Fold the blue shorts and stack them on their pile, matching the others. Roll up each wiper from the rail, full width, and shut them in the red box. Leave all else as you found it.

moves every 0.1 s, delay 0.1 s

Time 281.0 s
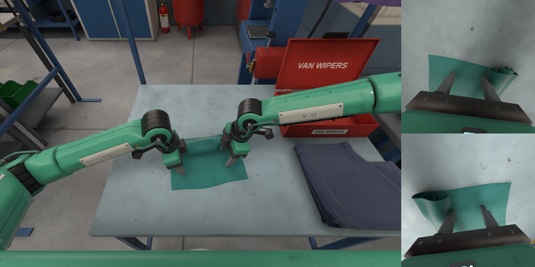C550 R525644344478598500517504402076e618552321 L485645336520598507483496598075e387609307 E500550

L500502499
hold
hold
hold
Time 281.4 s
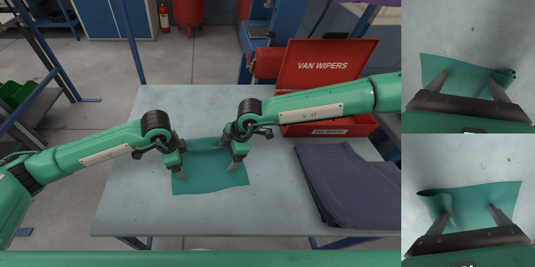C550 R525644344478598500517504402097e618552321 L485645336520598507482496598096e387609307 E500550

hold
hold
L500502499
hold
R500501499 L500501499
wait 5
R500498498 L500499498
R500495497 L500496496
R500491497 L500491496
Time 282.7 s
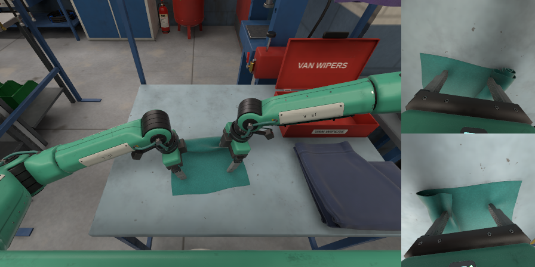C550 R525643343478598500517504402097e619552321 L485644335520598508482496598097e387609306 E500550

R500487498 L500487497
R500486498500500500500 L500486498
R500486498 L500486498
R500488499 L501489499
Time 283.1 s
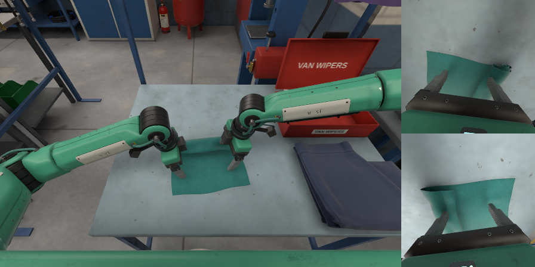C550 R525638343478598500517504402097e620549320 L485639335520598508482496598097e387607308 E500550

R499491499 L501492499
L500495499
hold
hold
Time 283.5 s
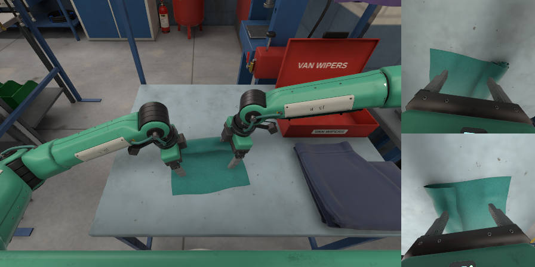C550 R525636343478598500517504402097e620548320 L485637335520598508482496598097e387606309 E500550

hold
R500497504500500499460 L499498505499501501460
R500495510499500499460 L497497511498501501460
R499494518499500498460 L495495518498500501460
R498494522498500498460 L494495523498500501460
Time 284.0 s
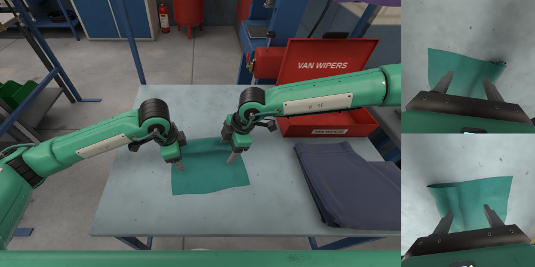C550 R525635346479598499517503402052e618548321 L485636338519598506483497599057e388605310 E500550

R497494524498500498467e486496508 L495496526498500502460
R498496525499500498500 L496497527498500502460
R498498525500501498500 L496498526498501501464
R497500525500502499500 L496499527
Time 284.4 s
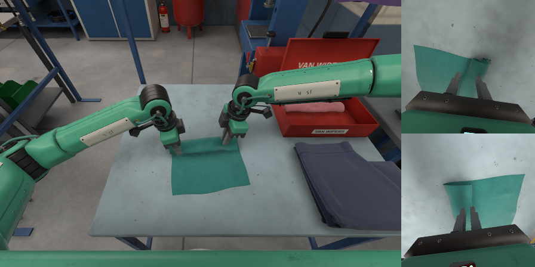C550 R524633356482598497517500402012e613546324 L483634349517599503483500599017e391601314 E500550

R496500525500502500500 L497501527500502500500
R496500524500502500500 L498501526501502500500
R498501520 L498501521
R499502514501501500500 L499501515501501500500
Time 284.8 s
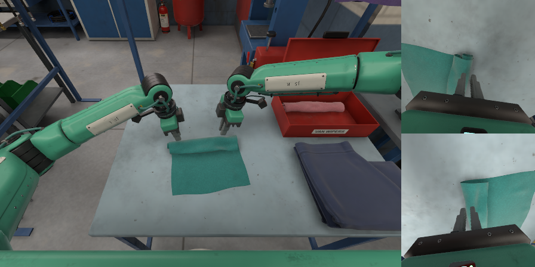C550 R523633367483599497515499401012e609549326 L482635361517599502486501599012e393599316 E500550

R499501507 L500500508
L500499502
hold
R500499498500500500500
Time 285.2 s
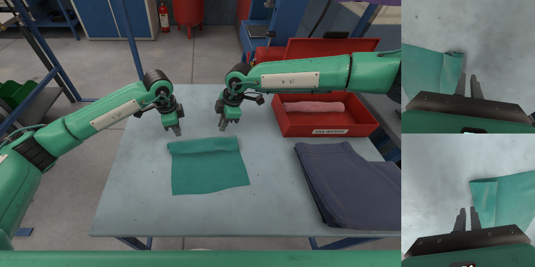C550 R522634370483599498514500401012e608549327 L481636364517599502487500599012e394599317 E500550

R500500500 L500500500
R500507507 L501506505
R501515512 L503513509500499499500
R501520507 L503517505
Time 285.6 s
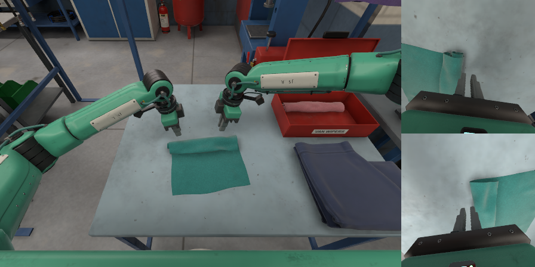C550 R522636372483599498514500401012e606552328 L482637366517599502486500599012e395600317 E500550

R501519498 L503517498
R501511492500499500500 L502510492
R502503489 L502502489
R502496486e506495497 L502496486
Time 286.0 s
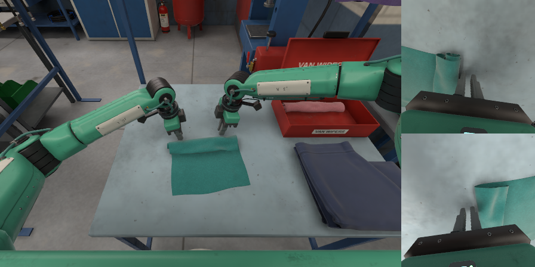C550 R523643371483599497515499401012e607554327 L483643365518598502486501599012e394602316 E500550

R503493483e508494496 L503494483
R503493481e508495496 L503494481
R504496479e509494495 L503496479
R504497473 L504498473
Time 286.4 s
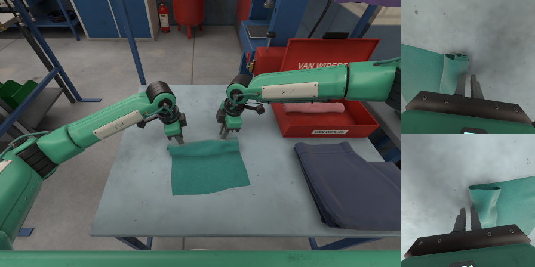C550 R524642364483599497515500401012e610552326 L484642358518598502486500599012e393603314 E500550

R505498467 L505499468
R505498468 L505498469
R505499473 L504499473
R503497480 L503497480
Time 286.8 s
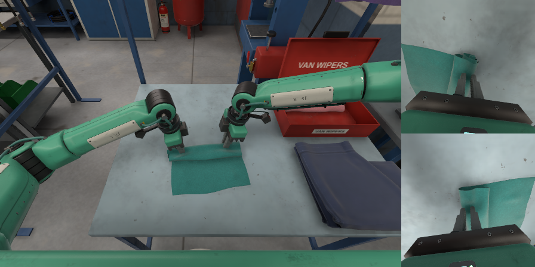C550 R526640352483598497515500401012e616549323 L486641346518598503486500599012e391605312 E500550

R502492487 L501493487
R500485498 L500485498
R498482508 L498481509
R497487518 L497486518
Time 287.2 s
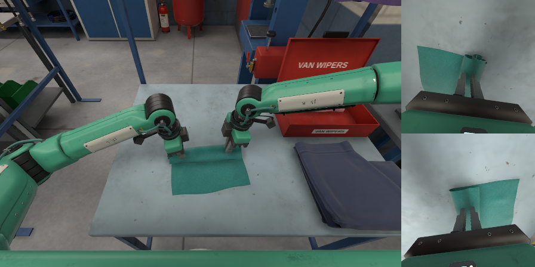C550 R526636349483598497515500401012e617547322 L486637343518598502485500599012e391603313 E500550

R496494523 L496494523
R495498525e489501507 L496498524
R496499526e487503508 L496499524
R496504524e487506508 L496503523e506500503
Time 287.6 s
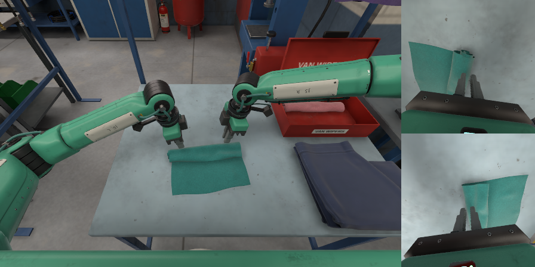C550 R525634359483598497515499401012e613547324 L485635352518598502486501599012e392600315 E500550

R496508520 L497508520
R497506511 L498507512
R499501504
hold
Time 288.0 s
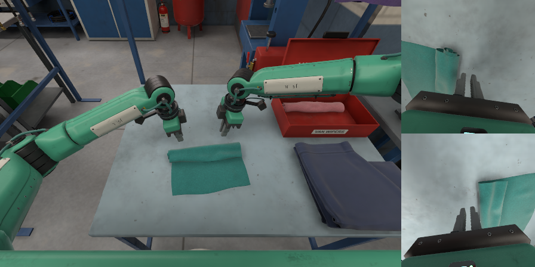C550 R524637366483599497515499401012e610550325 L484637359518598502486501599012e394601315 E500550

hold
L500499499
hold
R501503498 L501503498
R501509497 L501509497501499501500
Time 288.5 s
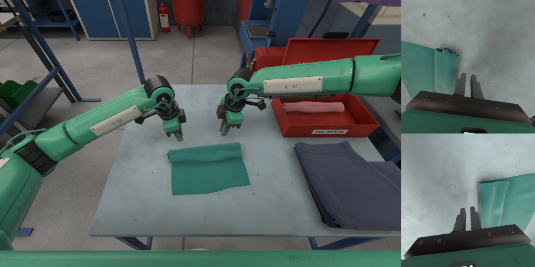C550 R524637366483599497515500401012e610550326 L484637359518598502486500599012e394601316 E500550

R501513495501500501500 L501513495
R501514493 L502514493
R502511490 L502511491
R502505489 L501505490
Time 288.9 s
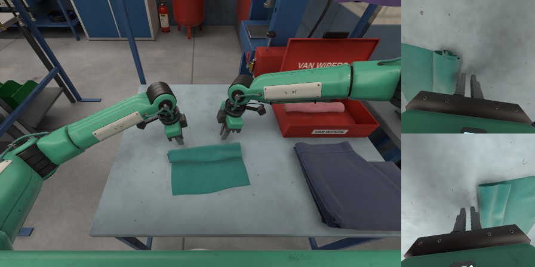C550 R524642364482598498515500401012e611553325 L484643357517599503485500599012e393604314 E500550

R502499488 L501499488
R502494485 L502495484
R503493482 L503493481
R503494480 L504494480
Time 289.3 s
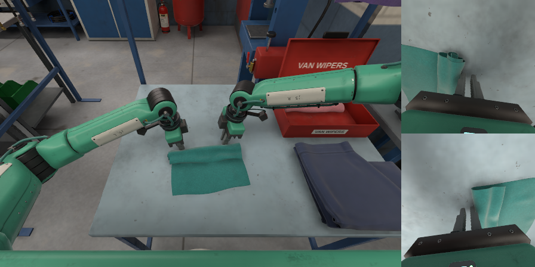C550 R525642359482598498515501401012e614551324 L485643352517599503485499599012e392605313 E500550

R504496476e506494496 L504496476
R504498470 L505499470
R505499467 L505500469
R505500470 L504500472
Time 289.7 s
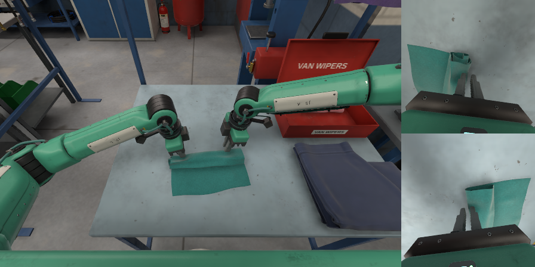C550 R527641348482598498515501401012e618550321 L487642341517599503485499599012e391607311 E500550

R504498477 L503498478
R503496483 L503496483
R501491491500500499500 L501491491
R499483501 L500483501
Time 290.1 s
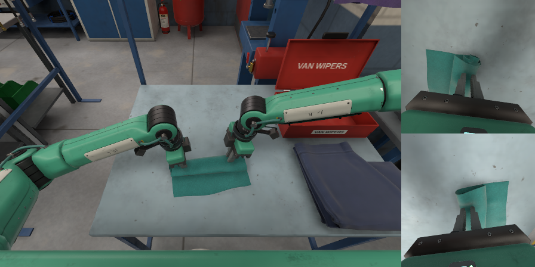C550 R528640340482598498515501401012e620549319 L488641333517599503485499599012e391607310 E500550

R497482511 L498482511
R497489519e494493503 L497489519
R496496523 L496495523
R495498525 L495498524
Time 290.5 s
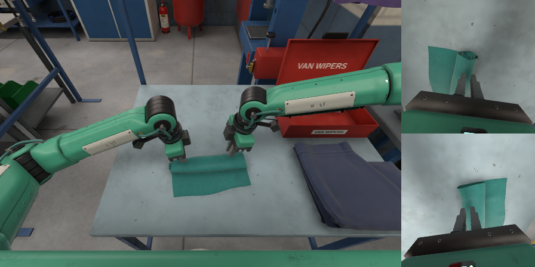C550 R527634345483598498515501401012e618545321 L487635339517599503485500599012e392604313 E500550

R496501525 L496501523
R497506522 L496506521
R497507515 L497507516
R498504507
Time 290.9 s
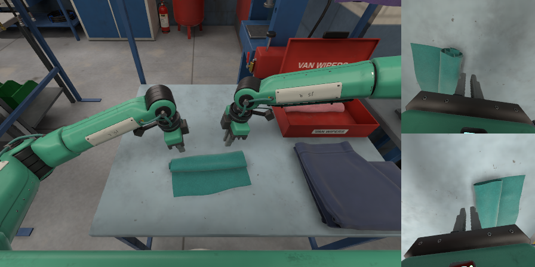C550 R526636355483599498515500401012e614548323 L485637348517599503485500599012e392603314 E500550

hold
R500499499
hold
hold
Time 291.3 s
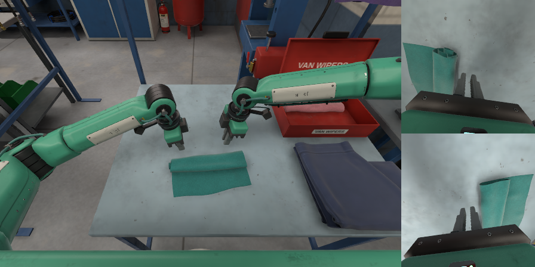C550 R525637356483598498515501401012e614548323 L485637349517599503485500599012e392603314 E500550

R500505497 L501506497
R501511495 L501512495500500499500
R501514492499500500500 L502514492
R502512491 L501512491
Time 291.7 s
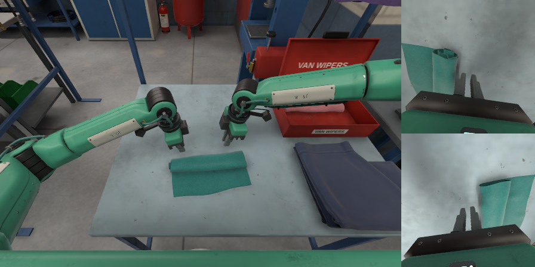C550 R526640355483598498515500401012e614550323 L486641348518598503485500599012e392605312 E500550

R502508490 L501508490
R502502489 L501502490
R502497486 L502496487
R502493484 L503493483
